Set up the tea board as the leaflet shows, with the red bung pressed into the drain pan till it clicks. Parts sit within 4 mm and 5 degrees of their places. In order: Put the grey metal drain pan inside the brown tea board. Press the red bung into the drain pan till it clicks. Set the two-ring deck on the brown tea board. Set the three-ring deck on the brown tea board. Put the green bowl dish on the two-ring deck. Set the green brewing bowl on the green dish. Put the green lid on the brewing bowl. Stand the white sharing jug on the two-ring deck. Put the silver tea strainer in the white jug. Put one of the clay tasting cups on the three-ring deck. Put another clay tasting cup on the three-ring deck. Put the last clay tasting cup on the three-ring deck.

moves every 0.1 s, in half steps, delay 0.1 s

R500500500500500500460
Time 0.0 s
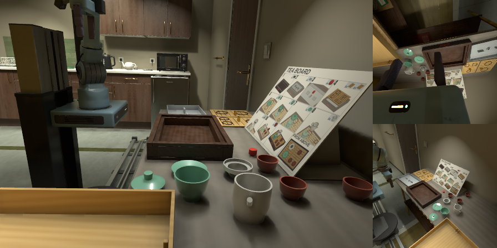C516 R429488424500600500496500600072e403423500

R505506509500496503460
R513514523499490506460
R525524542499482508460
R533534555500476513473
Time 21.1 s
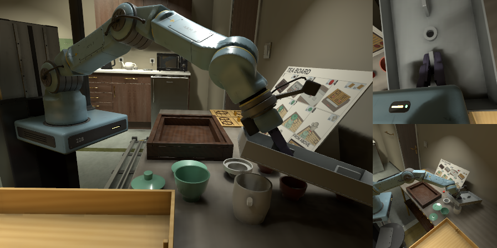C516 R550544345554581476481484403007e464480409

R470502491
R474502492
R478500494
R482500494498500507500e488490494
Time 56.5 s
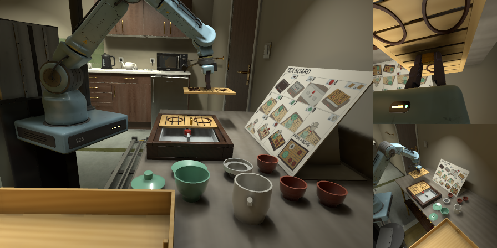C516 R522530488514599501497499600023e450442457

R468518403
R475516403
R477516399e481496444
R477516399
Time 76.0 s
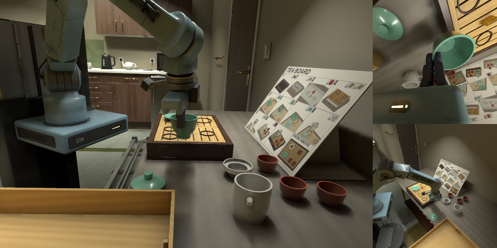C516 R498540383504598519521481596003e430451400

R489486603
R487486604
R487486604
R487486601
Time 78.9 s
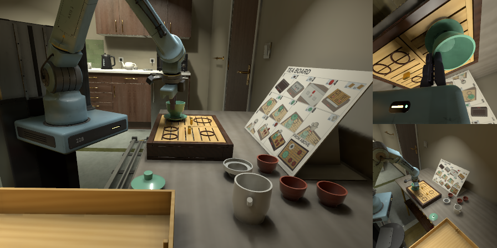C516 R489545448504598519521481596003e432435428

R500508500
R500504500
hold
hold
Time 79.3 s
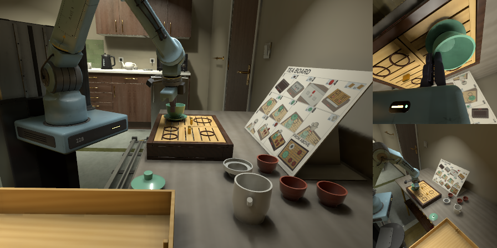C516 R489547448504598519521480596003e433436428

R500500500
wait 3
R500500500500500500525
hold
hold
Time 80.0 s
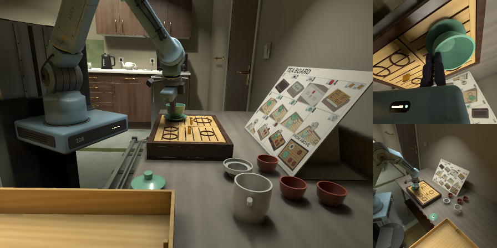C516 R489546448504598519521481596006e433436428

hold
hold
hold
R501500502
R501500504
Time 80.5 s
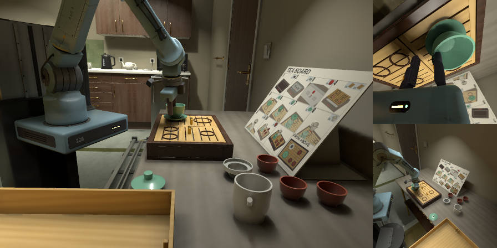C516 R489546448504598519521481596031e433436428

R499494506
R498476501
R498462484
R495460458498500501500
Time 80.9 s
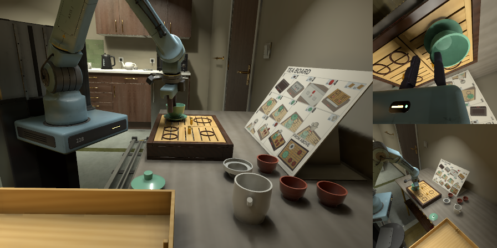C516 R489543448504598519520481596031e432435429

R494468431496502501500
R493486412496502501500
R491504403494502502500
R491514398494502502500
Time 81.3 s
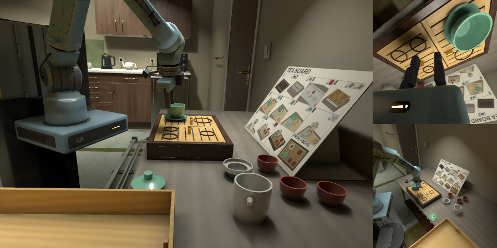C516 R488538432504599516521483596031e426433426

R491516398494502502500
R491516401494502502500
R491516401492502503500
R490518399491502502500
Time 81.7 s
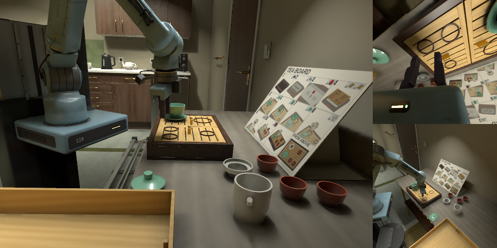C516 R486541410502599512523488597031e425436417

R493518399493502501500
R491516401494502502500
R491518401494502502500e500530454
R491520403494502502500e500532454
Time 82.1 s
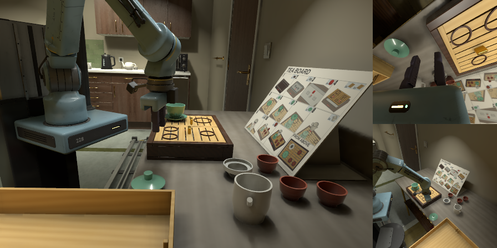C516 R485545388501600507525493597031e426441409

R490520406494504502500e502532458
R493520419494502502500e505530464
R494524431493502501500
R495526445
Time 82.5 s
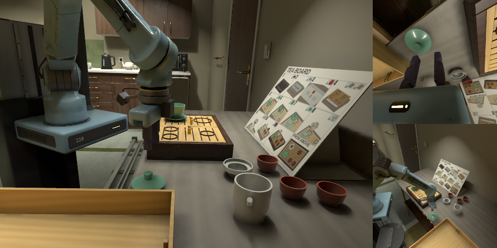C516 R483550369499600503526498596031e426448399

R497524464
R498522481498500501500
R501518494
R500508500
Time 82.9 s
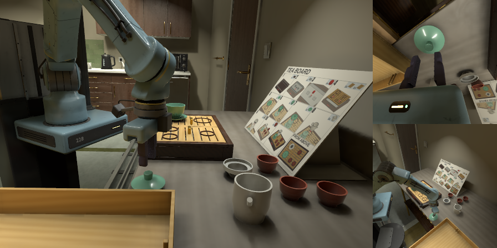C516 R483555362499600501527499596031e428453395

R499502498
R500500500
hold
hold
hold
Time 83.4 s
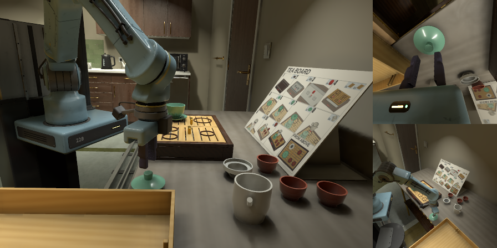C516 R483556362499600501527499596031e428454394

hold
hold
hold
R500500497
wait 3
R498516501
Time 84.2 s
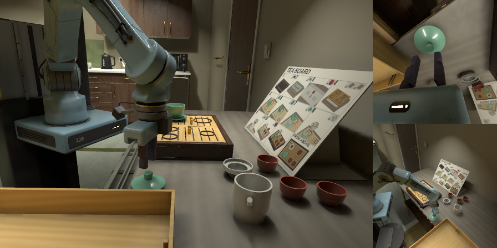C516 R483556361499600501527499596031e428454394

R498530501499502498500
R499536498
R499532498
R499526498
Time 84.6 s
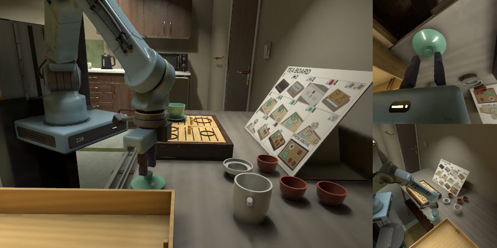C516 R483561361500600500528500596031e429456393

R499516498
R499508498
hold
hold
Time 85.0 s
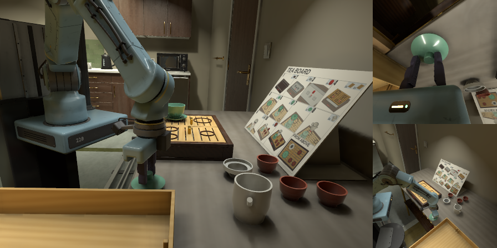C516 R482565361500600500528500596031e431459392

R500500500500500500469
hold
hold
hold
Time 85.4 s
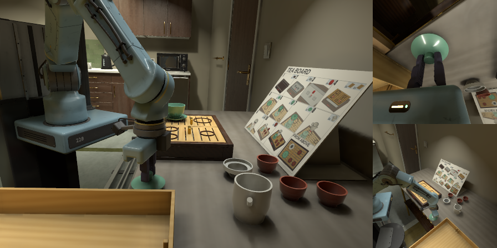C516 R482565361500600500528500596020e431459392

hold
hold
hold
hold
R500496500
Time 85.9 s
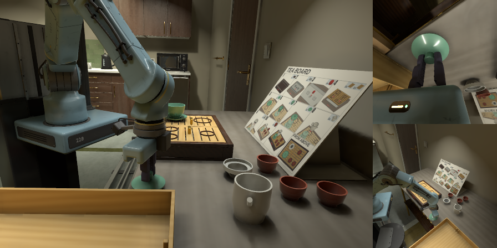C516 R482565361500600500528500596018e431459392

R500484500
R501468504
R504452525
R505444549
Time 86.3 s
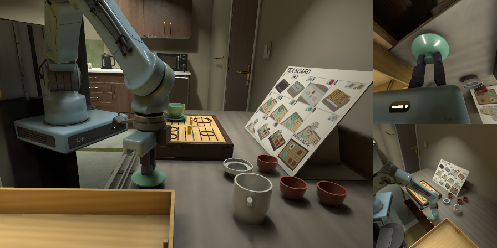C516 R483560362500600500528500596018e430456393

R509448577
R511458593
R512464597
R510466598
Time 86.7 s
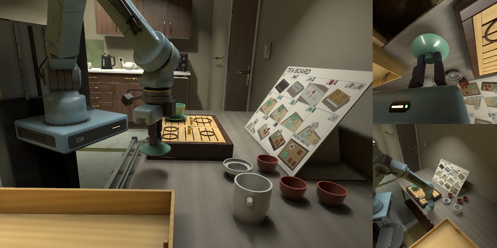C516 R484549379500600500528500596018e428446404

R509468599
R512468600e494470551
R513468601
R512468600
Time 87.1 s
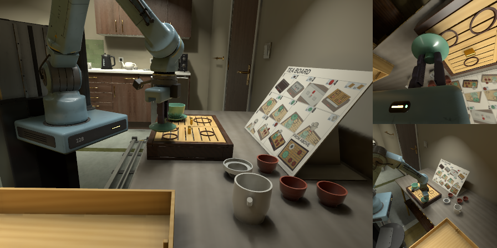C516 R486542401500600500528500596018e428438416

R512468600
R511468603
R510470601
R510470598
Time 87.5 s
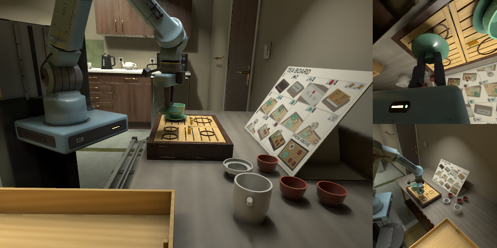C516 R489535424500600500528500596018e427432429

R512472597
R510476594
R509480584
R508486575
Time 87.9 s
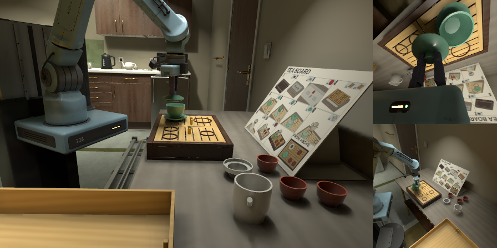C516 R491529445500600500528500596018e426429439

R507498558
R504506545
R504512525
R502514509
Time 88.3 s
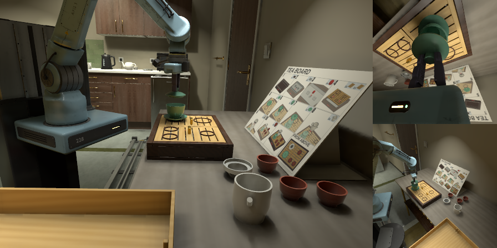C516 R492529457499600500528500596018e428429444

R500510500
R500506500
hold
R500500500
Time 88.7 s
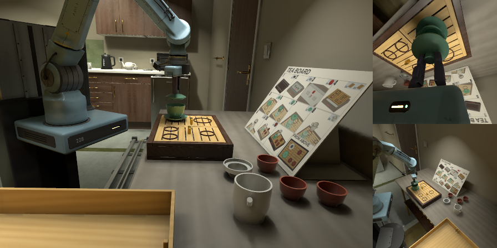C516 R492531457499600500528500596018e429429444

hold
hold
hold
R499512498
R499526498
